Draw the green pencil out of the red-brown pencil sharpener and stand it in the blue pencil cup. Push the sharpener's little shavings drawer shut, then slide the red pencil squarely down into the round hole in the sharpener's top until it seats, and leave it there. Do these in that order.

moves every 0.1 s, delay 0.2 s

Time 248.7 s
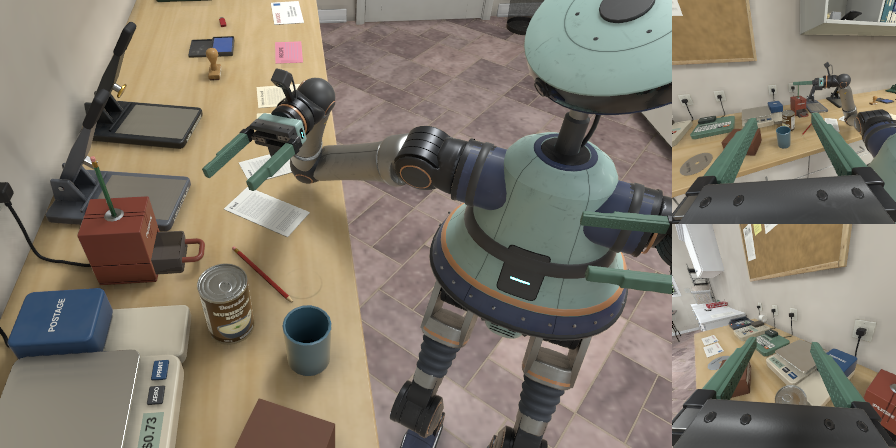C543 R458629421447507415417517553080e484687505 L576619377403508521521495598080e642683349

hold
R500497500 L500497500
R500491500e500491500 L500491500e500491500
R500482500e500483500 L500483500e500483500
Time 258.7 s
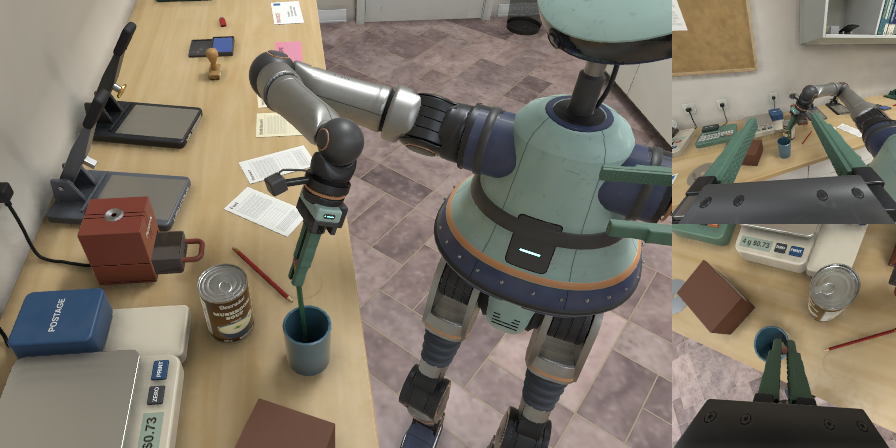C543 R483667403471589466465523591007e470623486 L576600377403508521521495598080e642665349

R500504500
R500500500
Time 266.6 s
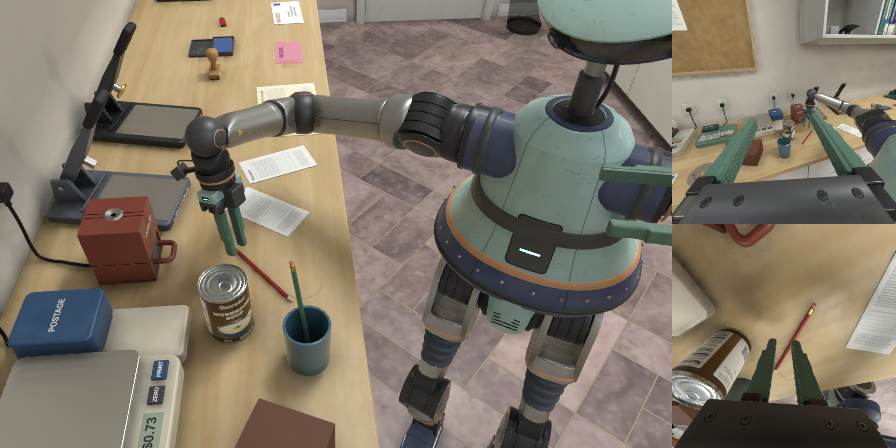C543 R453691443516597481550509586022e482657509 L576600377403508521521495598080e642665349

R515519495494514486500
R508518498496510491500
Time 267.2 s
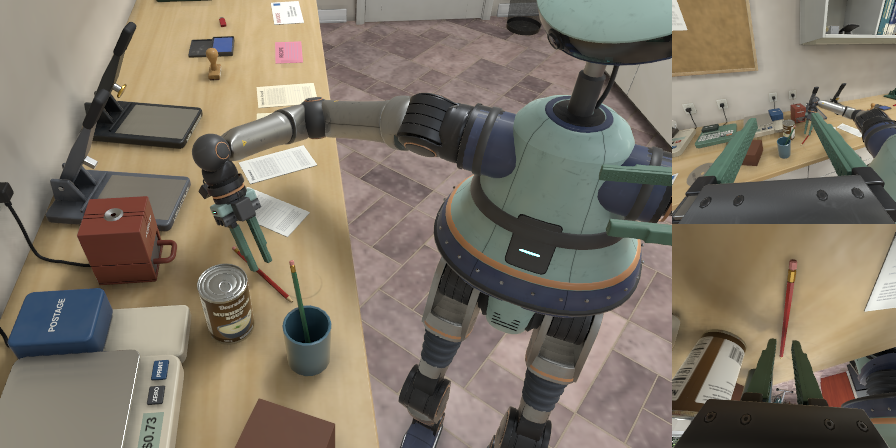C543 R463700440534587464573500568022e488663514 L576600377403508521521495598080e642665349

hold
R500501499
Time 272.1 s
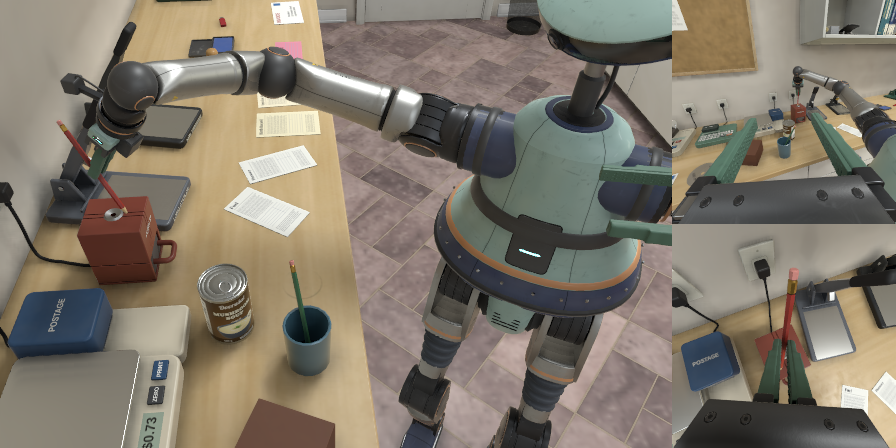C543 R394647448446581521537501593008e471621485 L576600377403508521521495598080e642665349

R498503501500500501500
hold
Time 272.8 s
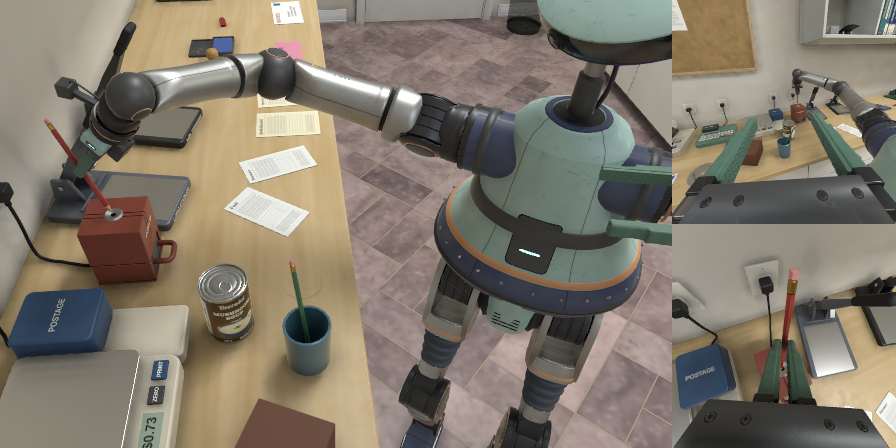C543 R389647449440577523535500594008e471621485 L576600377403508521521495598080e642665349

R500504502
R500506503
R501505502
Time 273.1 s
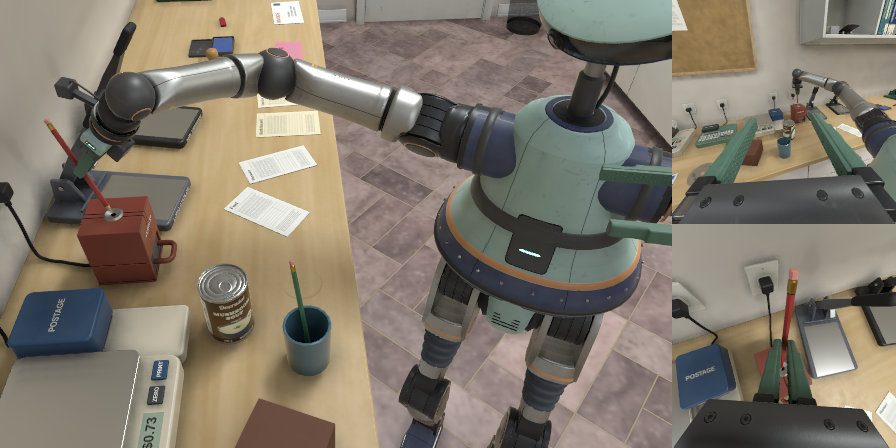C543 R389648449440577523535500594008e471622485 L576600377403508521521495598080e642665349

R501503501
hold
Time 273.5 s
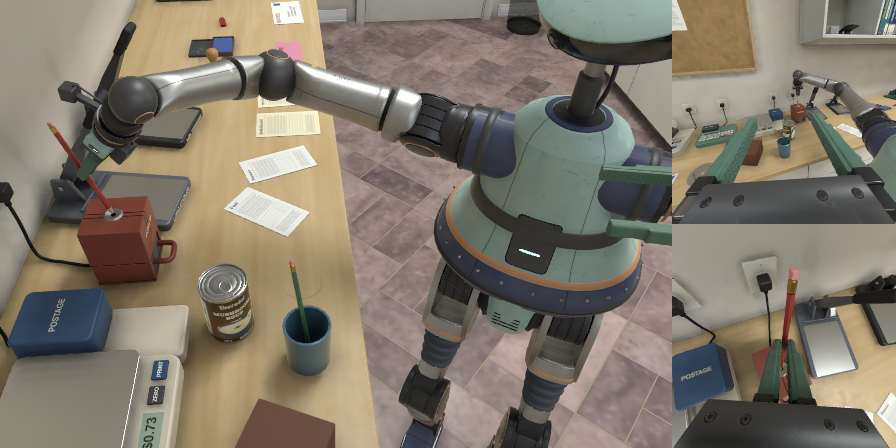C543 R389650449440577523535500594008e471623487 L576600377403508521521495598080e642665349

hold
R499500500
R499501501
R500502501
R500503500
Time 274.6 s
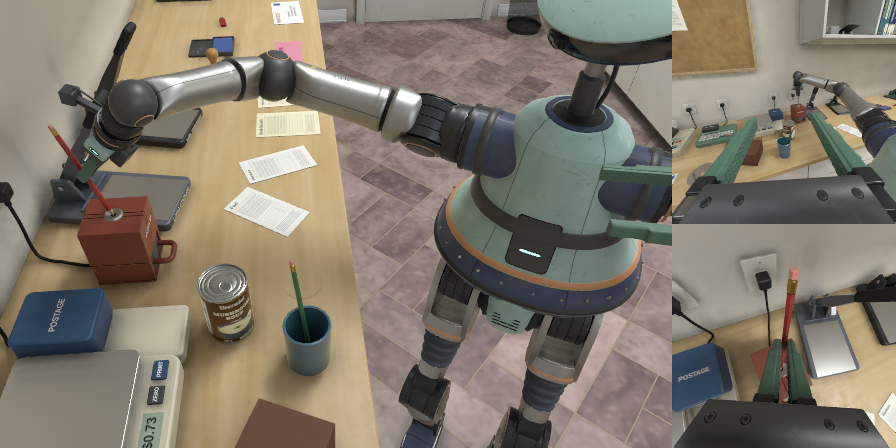C543 R389652450440577523535500594008e471623487 L576600377403508521521495598080e642665349

R500500500
hold
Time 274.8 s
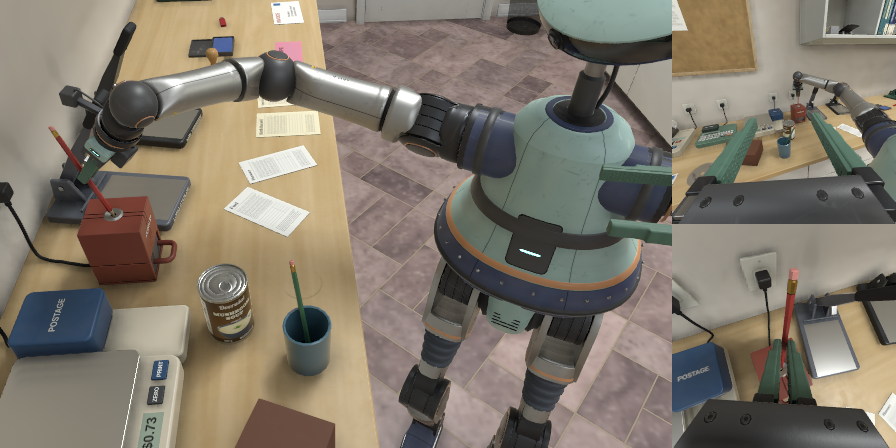C543 R389652450440577523535500594008e471623487 L576600377403508521521495598080e642665349

hold
hold
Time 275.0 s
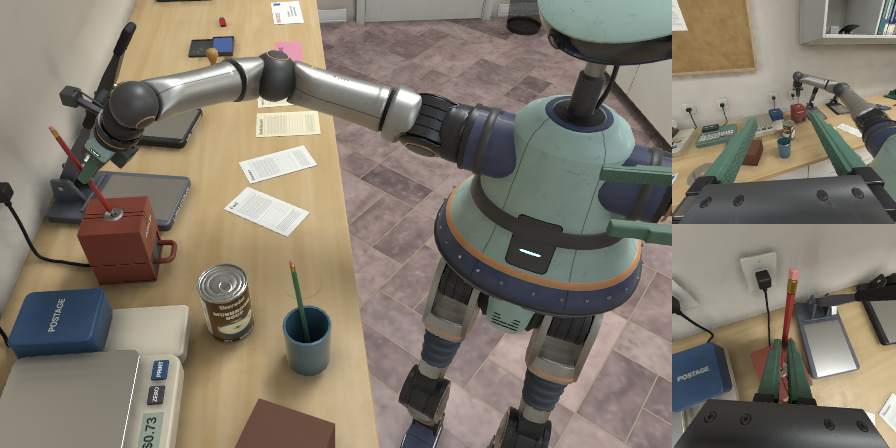C543 R389652450440577523535500594008e471624487 L576600377403508521521495598080e642665349

R499500500
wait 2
R501500499
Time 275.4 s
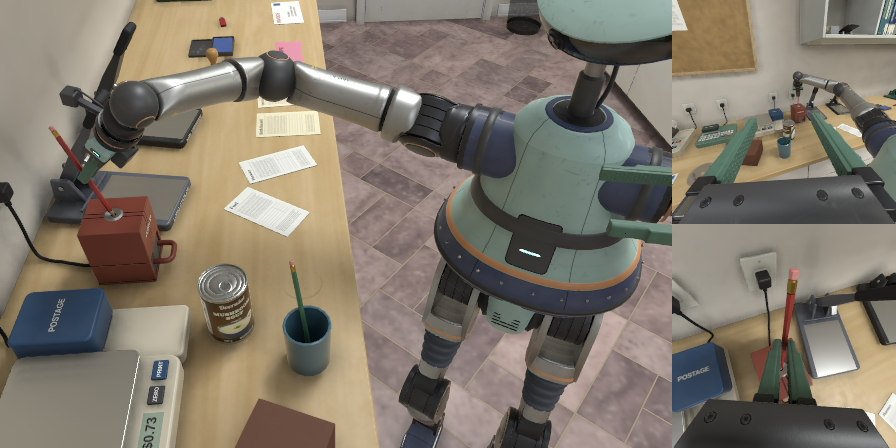C543 R389652450440577523535500594008e471624487 L576600377403508521521495598080e642665349

R503499499
R505499499
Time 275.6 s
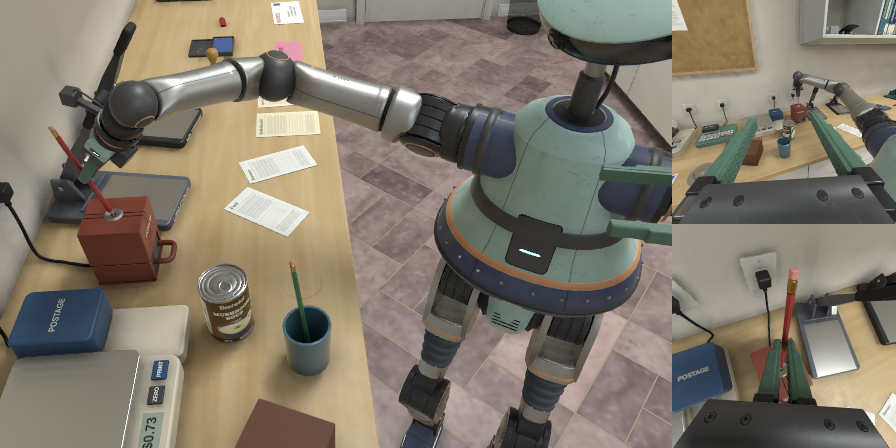C543 R389652450440577523535500594008e471623487 L576600377403508521521495598080e642665349

R506499498
R507500498
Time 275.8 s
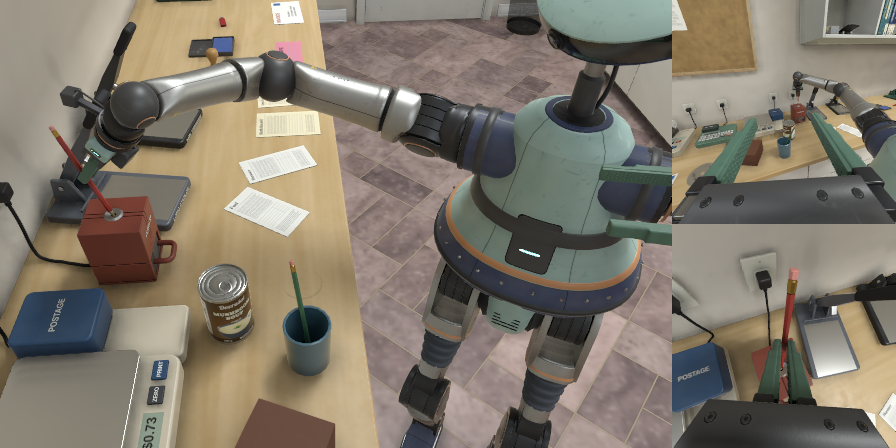C543 R389652450439576523535500594008e471624488 L576600377403508521521495598080e642665349

R506500498
R506501498
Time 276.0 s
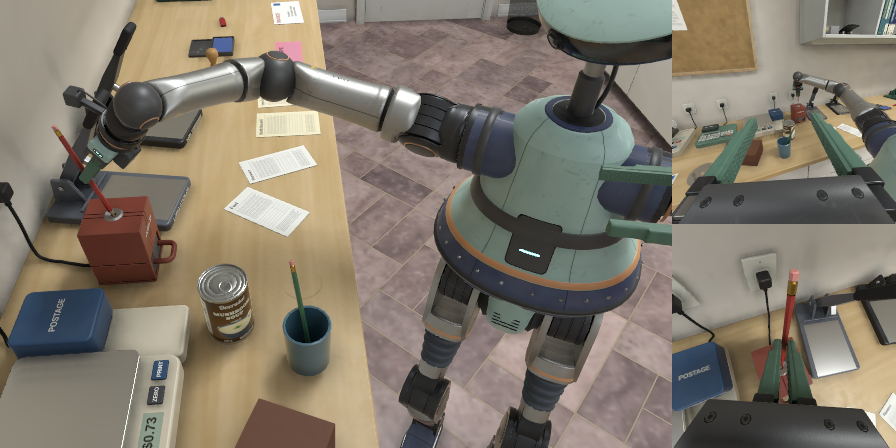C543 R390651449439576523535500594008e471624488 L576600377403508521521495598080e642665349

R506501498
R506501498
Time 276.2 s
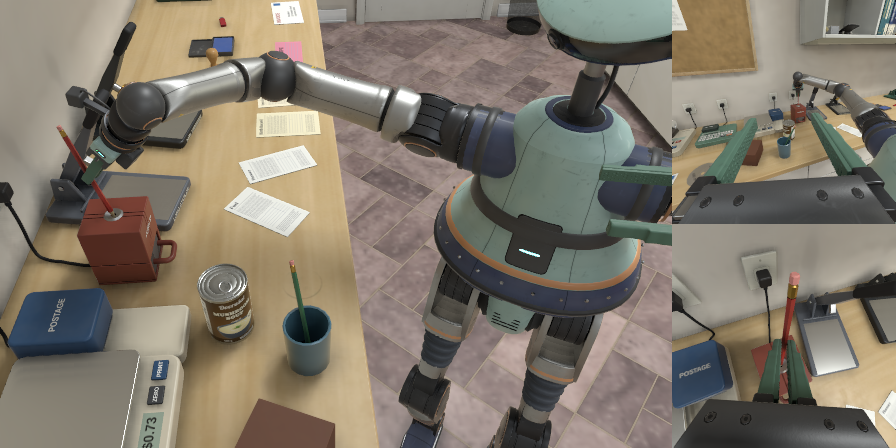C543 R391651449439576523535500594008e471624488 L576600377403508521521495598080e642665349

R506501498
R505501498
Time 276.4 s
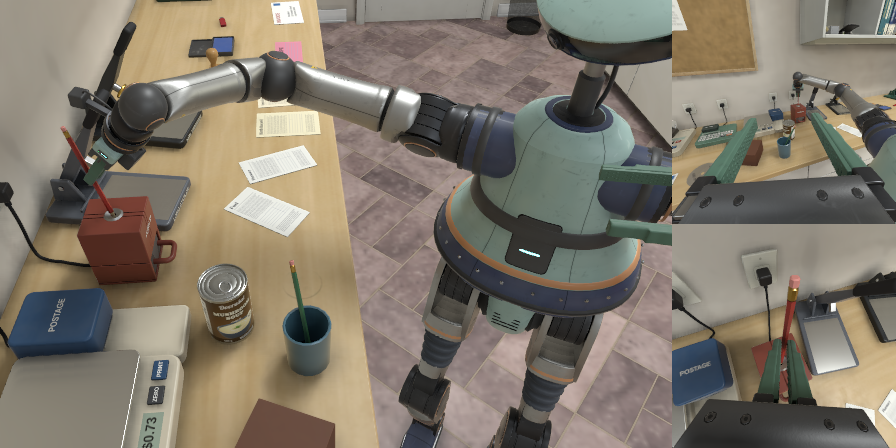C543 R392651449439576523535500594008e471625489 L576600377403508521521495598080e642665349

R505501498
R506501498
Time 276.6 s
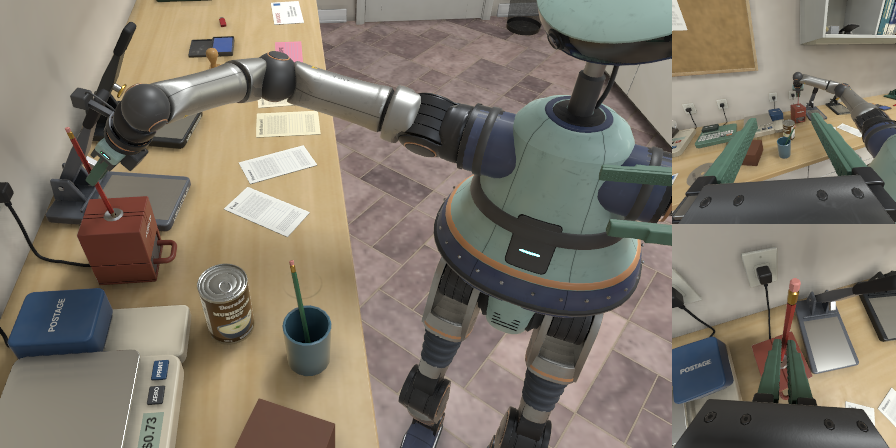C543 R393652448439576523535500593008e471625489 L576600377403508521521495598080e642665349

R506502498
R505502498
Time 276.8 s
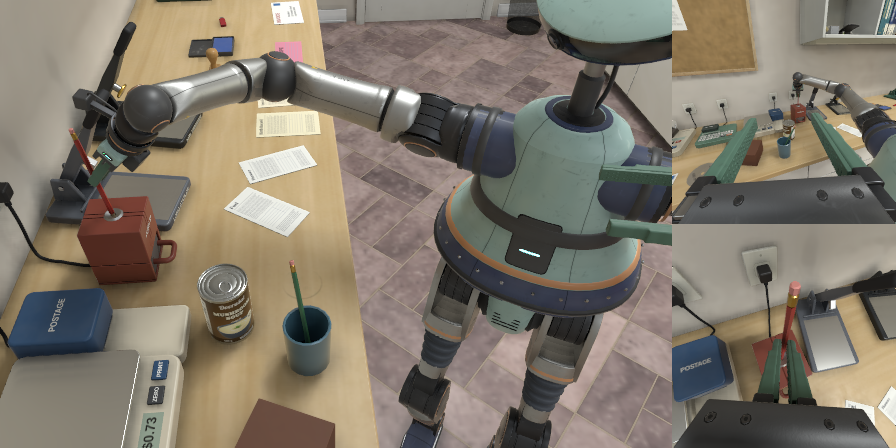C543 R394652448439576523535500594008e471625489 L576600377403508521521495598080e642665349

R505503498
R503504499
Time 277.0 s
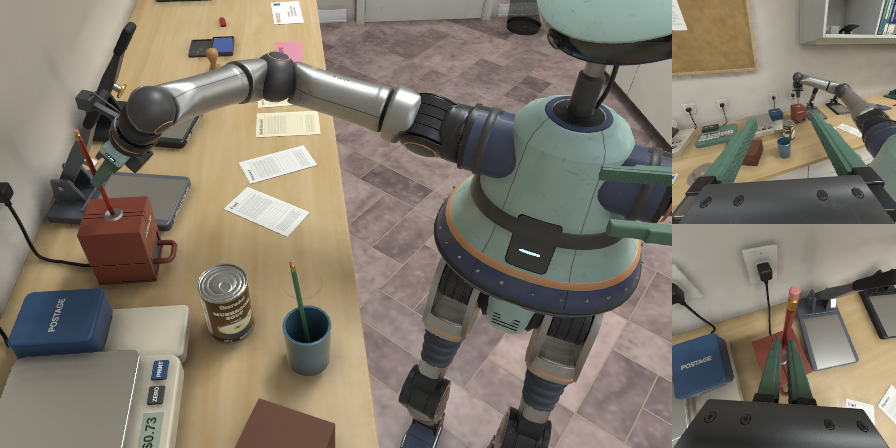C543 R395652447439576523535500594008e471625490 L576600377403508521521495598080e642665349

R502505499
R501506499
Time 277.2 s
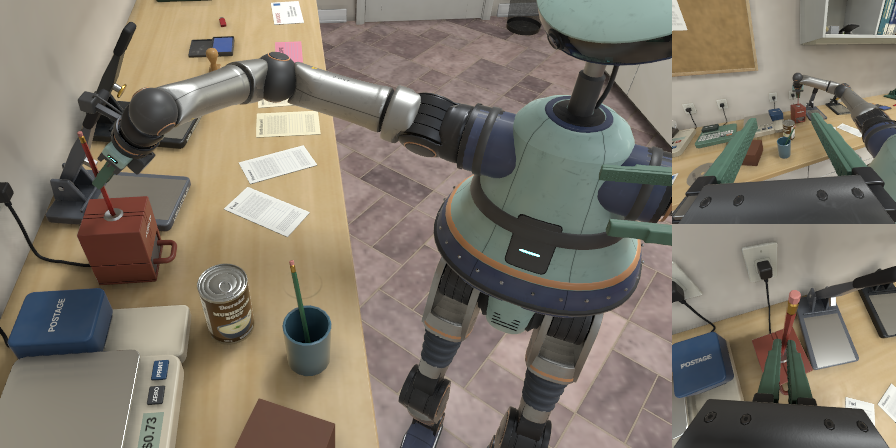C543 R396653447439576523536500593008e471626490 L576600377403508521521495598080e642665349

R500506500
R500506500
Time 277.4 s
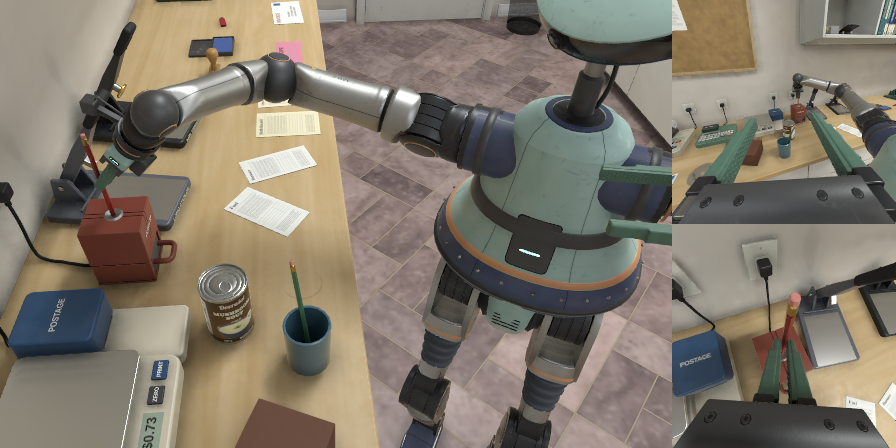C543 R397654447440576523535500593008e471626490 L576600377403508521521495598080e642665349

R500506500
R500506500
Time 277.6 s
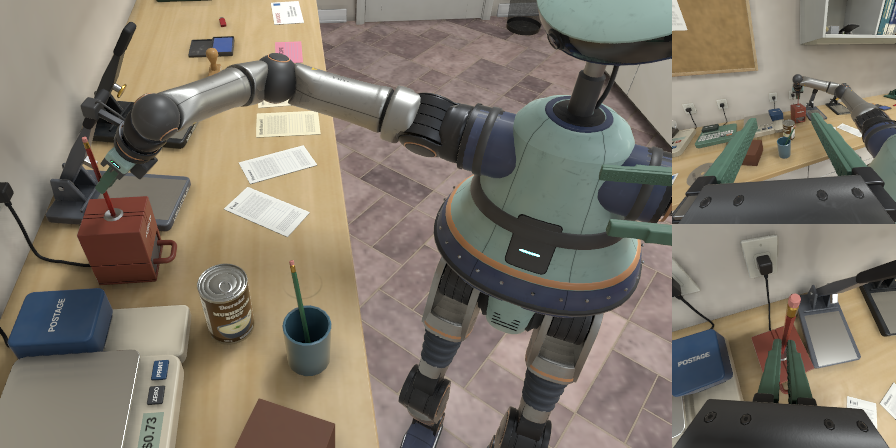C543 R397655447440576523535500594008e471627490 L576600377403508521521495598080e642665349

R500505500
R500505500
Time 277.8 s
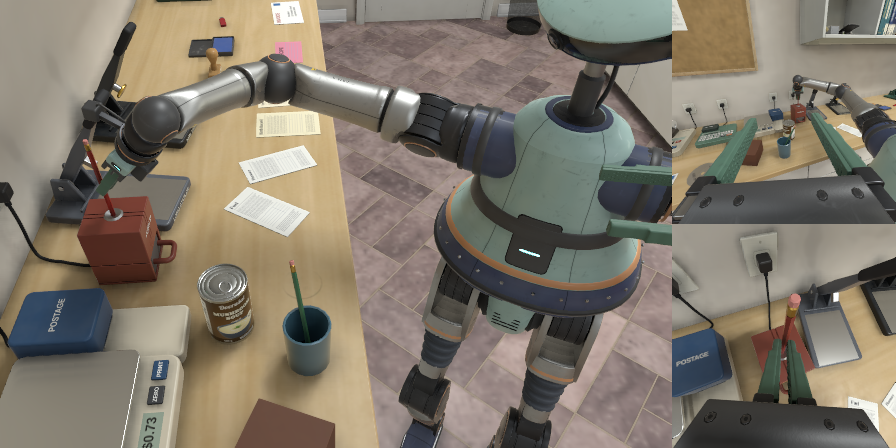C543 R397657447440576523535500594008e471627490 L576600377403508521521495598080e642665349

R500506500
R500506500
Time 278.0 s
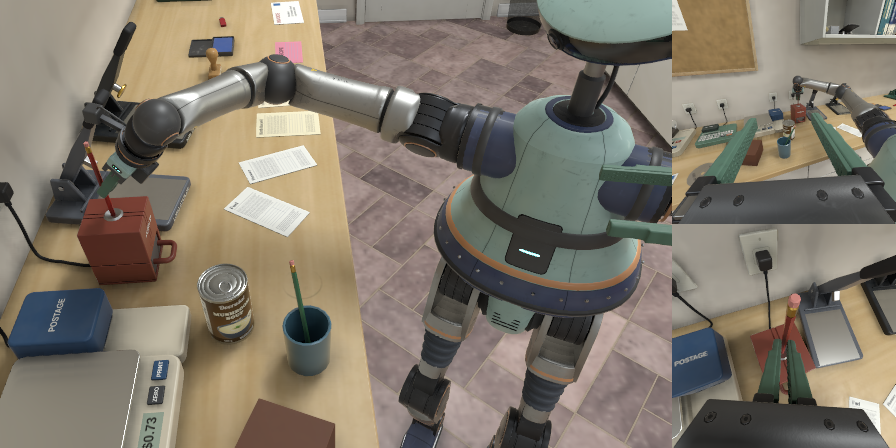C543 R397658447440577523535500593008e471627491 L576600377403508521521495598080e642665349

R500506500
R501506500
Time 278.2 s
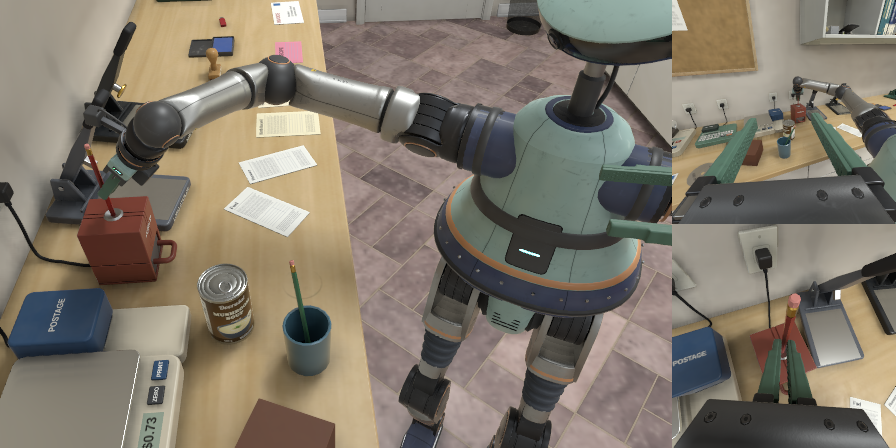C543 R397659447440577523535500594008e471628491 L576600377403508521521495598080e642665349

R501506500
R500506500
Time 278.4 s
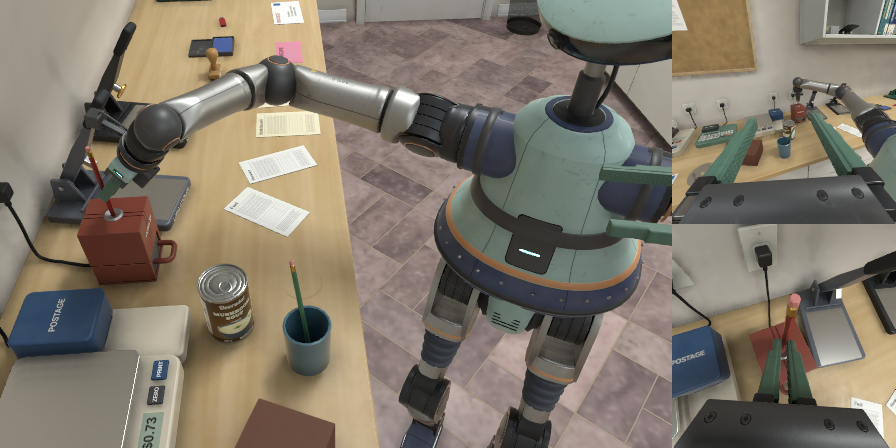C543 R397660447440577523535500594008e471628491 L576600377403508521521495598080e642665349

R500506500
R500505500
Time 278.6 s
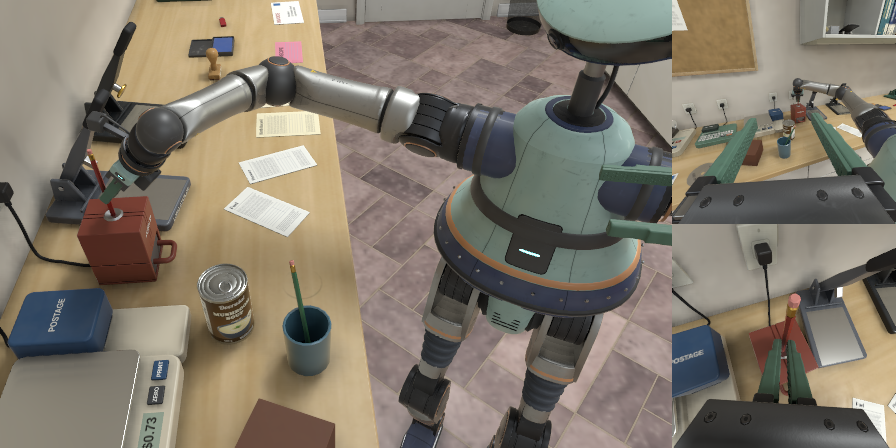C543 R397662447440576523535500594008e471629492 L576600377403508521521495598080e642665349

R500505500
R500506500
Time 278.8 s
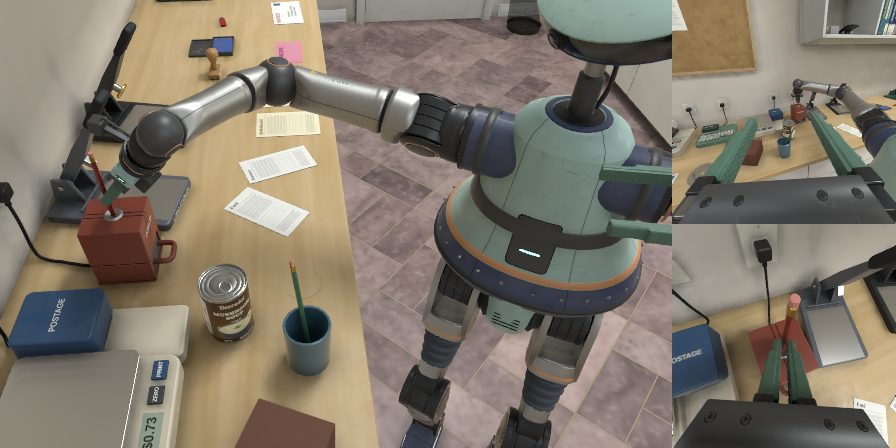C543 R397663447440576523536500593008e471629492 L576600377403508521521495598080e642665349

R500506500
R500506500
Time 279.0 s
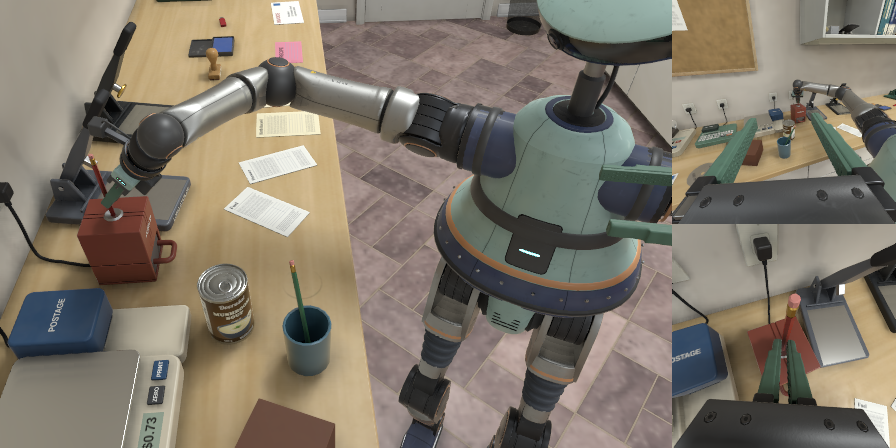C543 R397664447440577523535500594008e471629492 L576600377403508521521495598080e642665349

R500508500
R499501500
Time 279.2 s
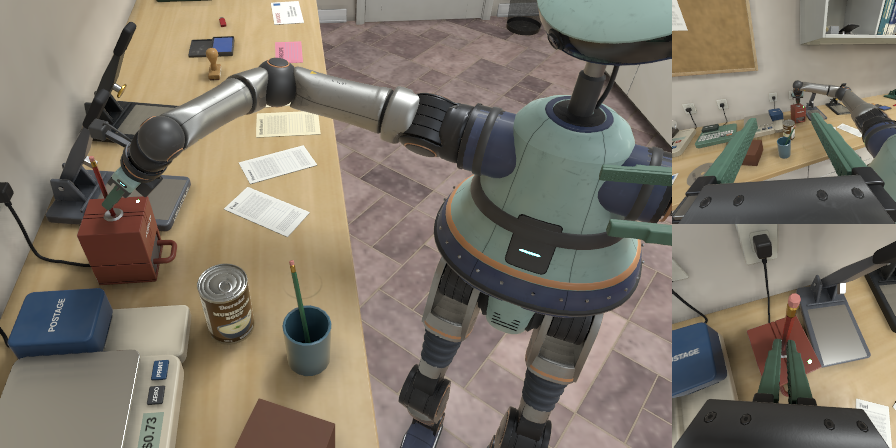C543 R397665447439576523536500593008e471629492 L576600377403508521521495598080e642665349

hold
hold
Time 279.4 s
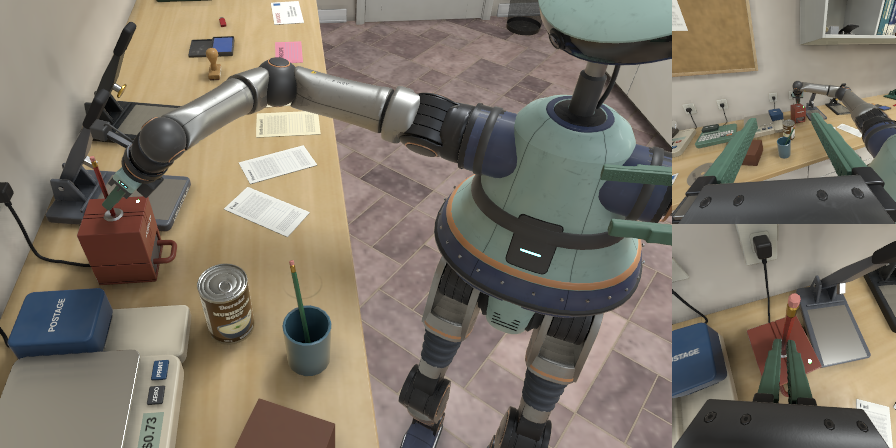C543 R397665447439576523536500593008e471629492 L576600377403508521521495598080e642665349

hold
hold
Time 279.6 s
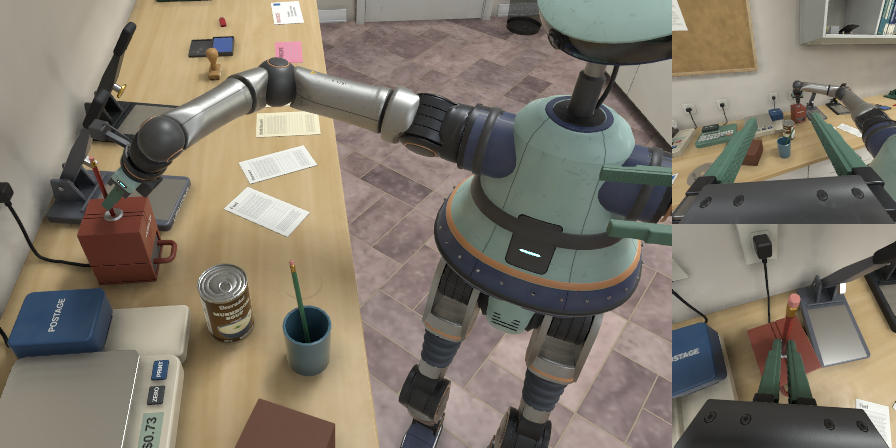C543 R397665447440577523536500593008e471629492 L576601377403508521521495598080e642665349

R500501500
R500501500500500500518
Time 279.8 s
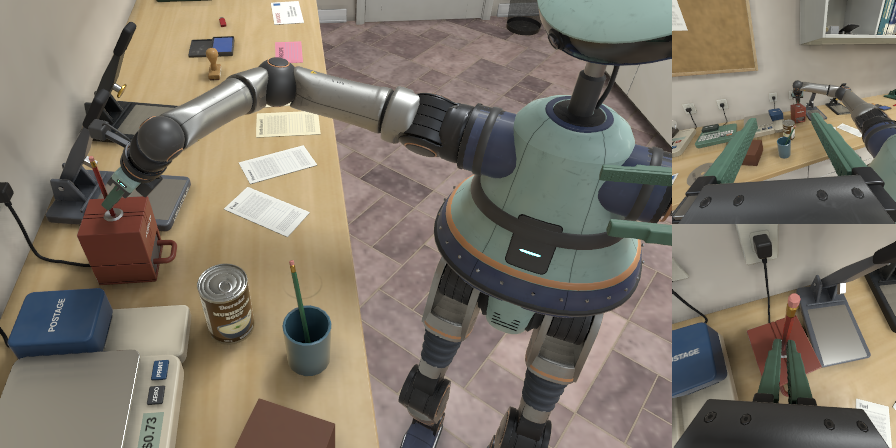C543 R397665447440576523535500593008e471629492 L576600377403508521521495598080e642665349

hold
R500500500
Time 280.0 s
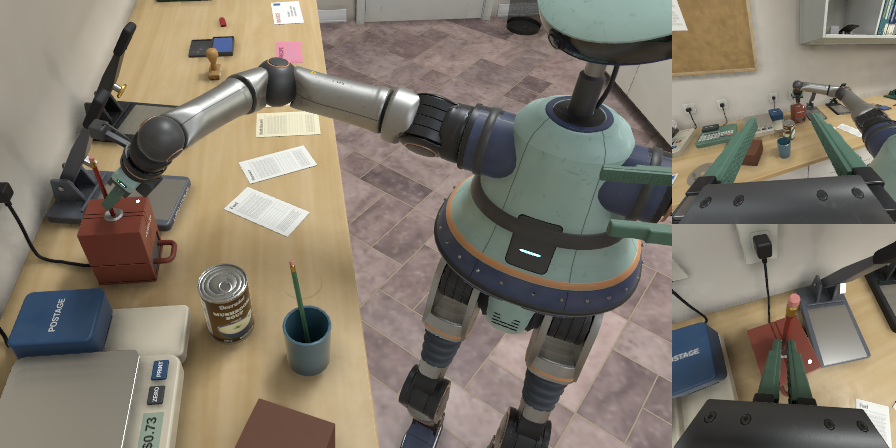C543 R397665447440576523535500593008e471629492 L576600377403508521521495598080e642665349

hold
R501499500
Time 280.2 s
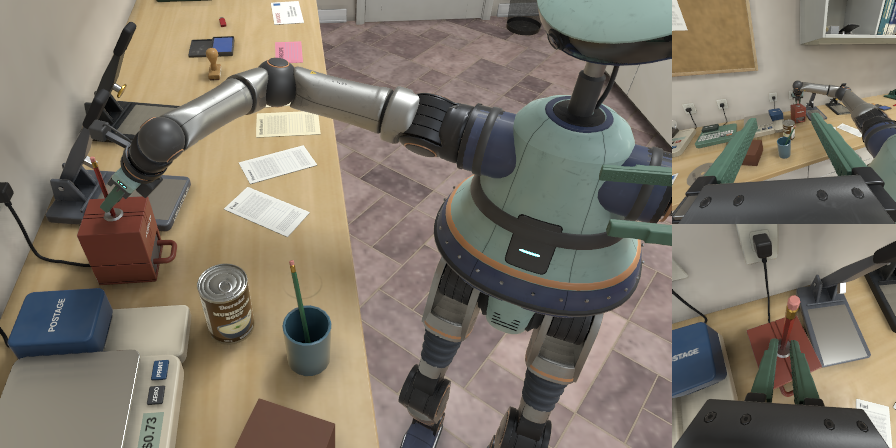C543 R397665447440576523536500593021e471629492 L576600377403508521521495598080e642665349

R503496499
R506492498
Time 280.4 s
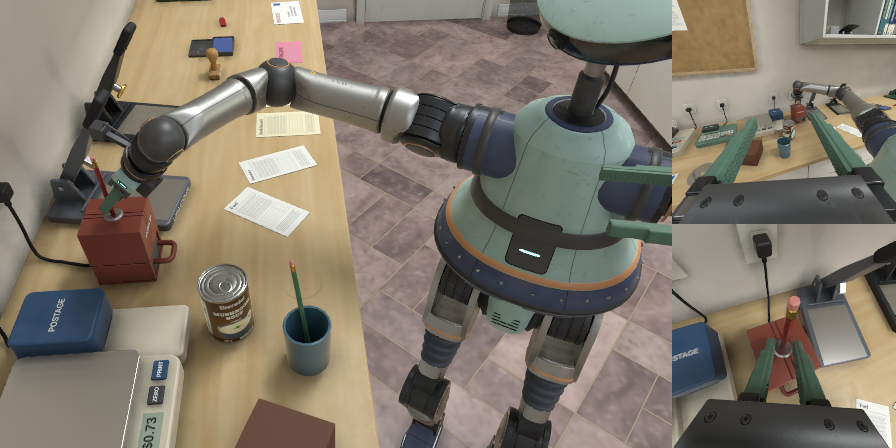C543 R397665447440576523536500593026e471629492 L576600377403508521521495598080e642665349

R512484495
R517476494
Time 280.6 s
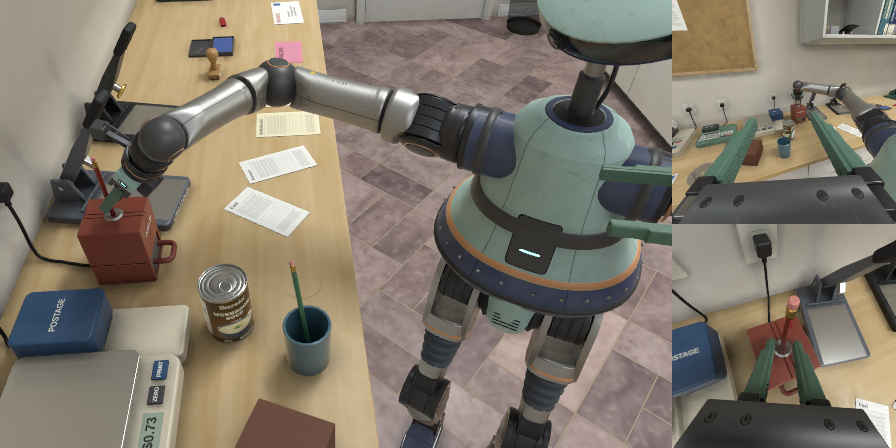C543 R397664447440576523536500593026e471629492 L576600377403508521521495598080e642665349

R519468493
R518463493
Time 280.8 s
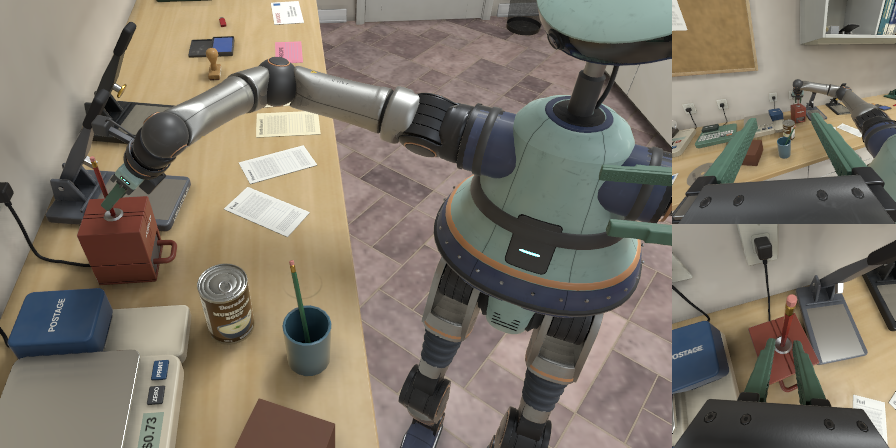C543 R400661446440576523535500594026e471629492 L576600377403508521521495598080e642665349

R515465494
R512469495
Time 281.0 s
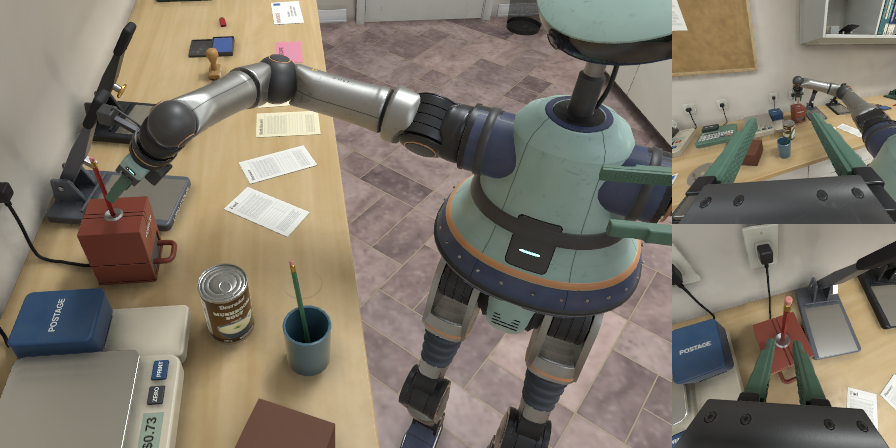C543 R404654444440576523535500594026e471627492 L576600377403508521521495598080e642665349

R508478497
R505486498
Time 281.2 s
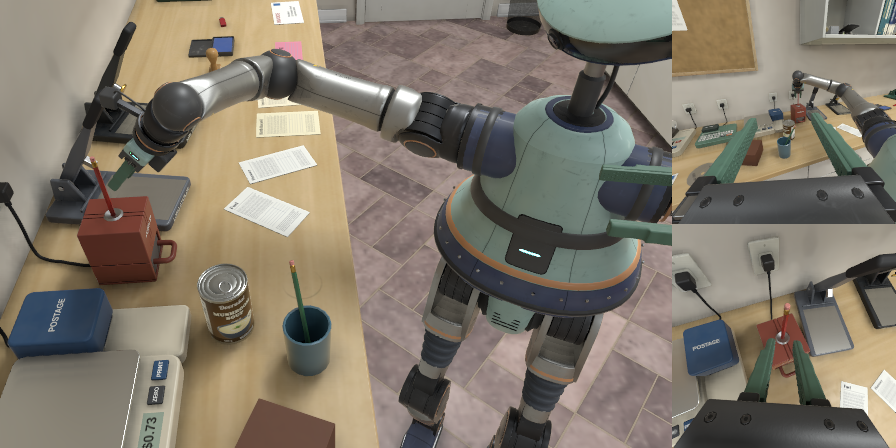C543 R407647443440576523535500594026e472624490 L576600377403508521521495598080e642665349

hold
hold
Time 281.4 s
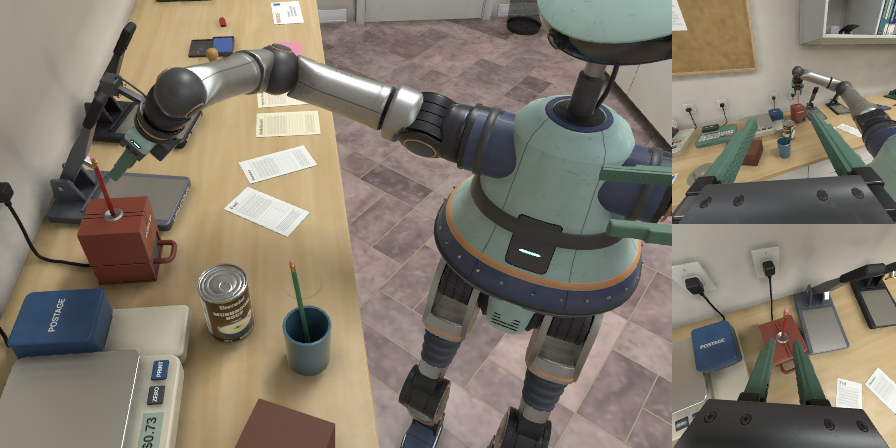C543 R409641442440577523535500594026e472621489 L576600377403508521521495598080e642665349

hold
R500500500
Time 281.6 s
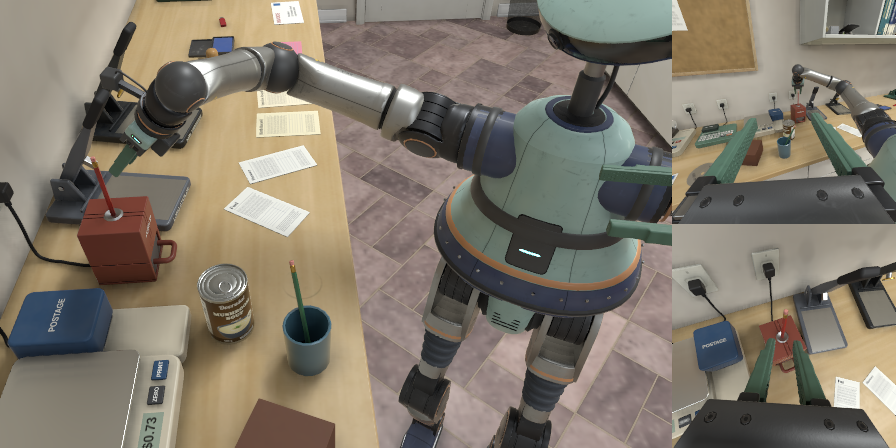C543 R410640442440577523535500594026e472620489 L576600377403508521521495598080e642665349

hold
hold
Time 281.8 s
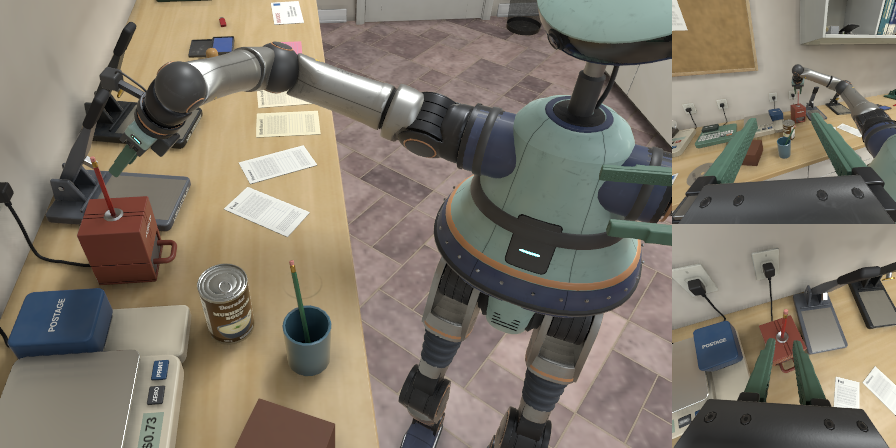C543 R410640442440577523535500594026e472620489 L576600377403508521521495598080e642665349

hold
hold
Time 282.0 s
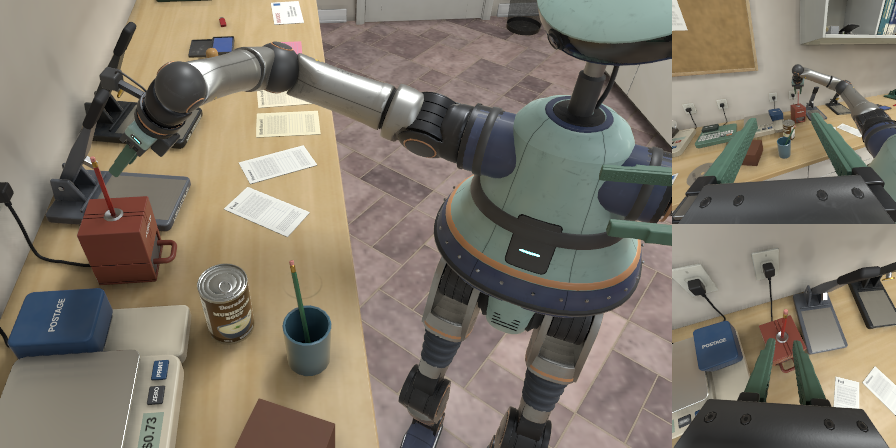C543 R410640442440577523535500594026e472620489 L576600377403508521521495598080e642665349

hold
hold
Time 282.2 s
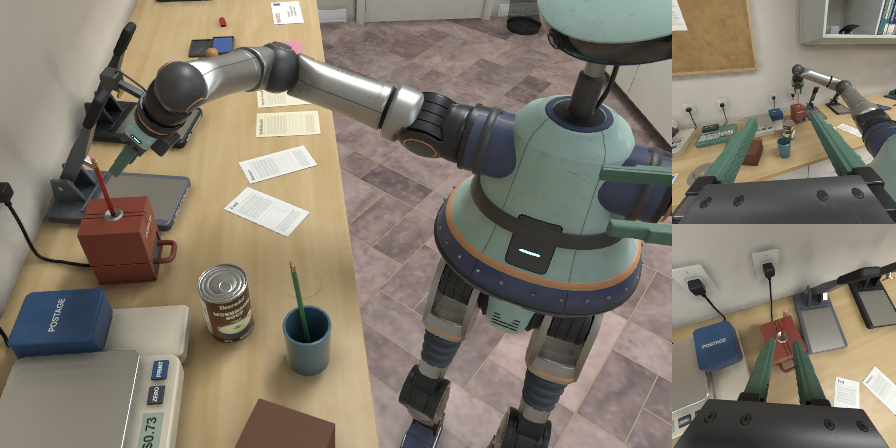C543 R410640442440577523535500594026e472620489 L576600377403508521521495598080e642665349

hold
hold
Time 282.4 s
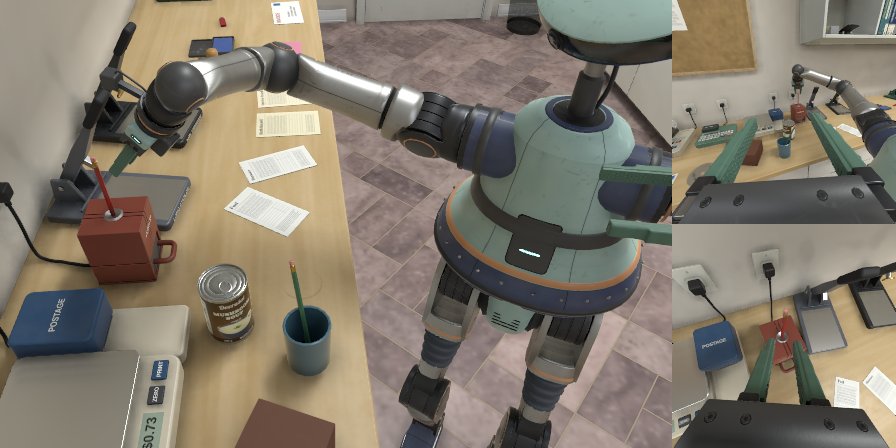C543 R410640442440577523535500594026e472620489 L576600377403508521521495598080e642665349

done
